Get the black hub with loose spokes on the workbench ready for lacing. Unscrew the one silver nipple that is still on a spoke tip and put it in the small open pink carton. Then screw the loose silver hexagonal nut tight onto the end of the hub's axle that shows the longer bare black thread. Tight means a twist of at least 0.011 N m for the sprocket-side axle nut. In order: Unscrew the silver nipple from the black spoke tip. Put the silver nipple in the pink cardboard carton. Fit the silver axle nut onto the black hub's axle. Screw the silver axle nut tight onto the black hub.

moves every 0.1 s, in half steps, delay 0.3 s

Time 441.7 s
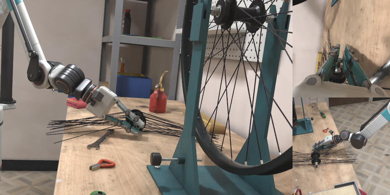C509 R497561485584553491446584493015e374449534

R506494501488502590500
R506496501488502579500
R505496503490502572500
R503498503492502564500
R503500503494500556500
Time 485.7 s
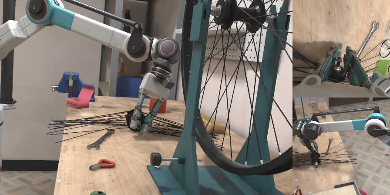C509 R500560487476594476405472488023e403473539

R490500500512498400500
R488500499513500398500
R490498498512500409500
R495500497509500424500
R495502497506500444500
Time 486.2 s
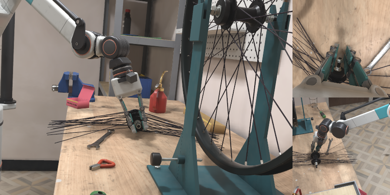C509 R499561487547587485412546489023e376448541

R496500499504500464477
R496498499502500484500
hold
hold
hold
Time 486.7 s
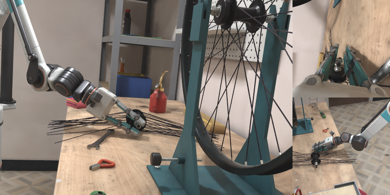C509 R497561487589545489454589494023e376451533

hold
R500496500501500506500
R500496500497500524500
R500494502494500546500
R502492502493500568500
